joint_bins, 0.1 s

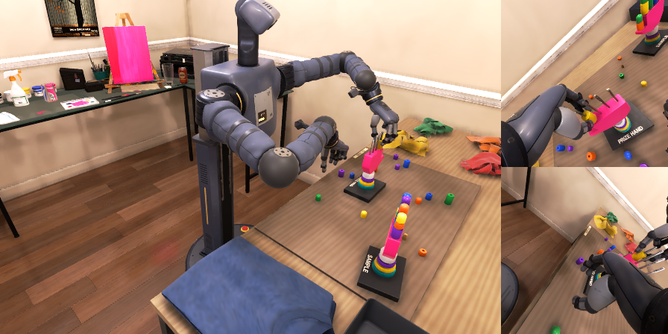R joints 83 29 -92 123 71 -49 17, 366 59 895, 1 6 -100, 16 99 6, 52, tips 15 13 124, 24 80 125, 6 80 126, -10 40 66, -22 39 60. L joints 103 59 -97 125 66 -64 57, 504 175 984, 4 -4 -100, -96 28 -5, 15, tips 15 -31 124, 24 -60 126, 6 -61 125, -10 -43 56, -22 -42 51. Torso joints 631. Base. Camera 627 -922 1458, -45 73 -51, 85 53 1

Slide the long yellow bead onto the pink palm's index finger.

128 128 128 128 128 128 128 140 128 128 128 128 128 128 128 128 128 128 128 128 128 128 128 128 128 128 128 128 128 128 42 127 131 128 129 126 128 128 127 128 128 128 128 128 128 128 128 128 128 128
